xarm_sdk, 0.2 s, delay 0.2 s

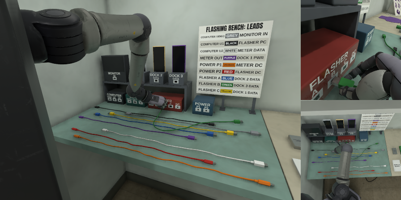R 350 -584 34, 43 -50 -76, -72 -70 6, 2, tips 9 30 104, 13 53 105, 5 38 53, -8 36 47. Base. Camera -380 -160 362, 85 -41 -33, -45 -89 -5
arm.set_servo_cartesian([350.2, -584.2, 33.8, 175.8, -40.7, -43.1])
arm.set_gripper_position(25)
arm.move_thumb(9.3, 30.3, 103.8)
arm.move_index(13.1, 52.7, 105.4)
arm.move_middle(5.5, 37.8, 53.0)
arm.move_ring(-8.4, 36.0, 46.9)
base.move(0.0, 0.0, 0.0)

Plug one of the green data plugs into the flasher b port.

arm.set_servo_cartesian([349.5, -584.1, 33.8, 175.8, -40.8, -43.0])
arm.set_gripper_position(104)
arm.move_thumb(10.2, 23.1, 103.3)
arm.move_index(13.0, 59.7, 104.9)
arm.move_middle(5.5, 37.3, 55.1)
arm.move_ring(-8.4, 35.4, 48.9)
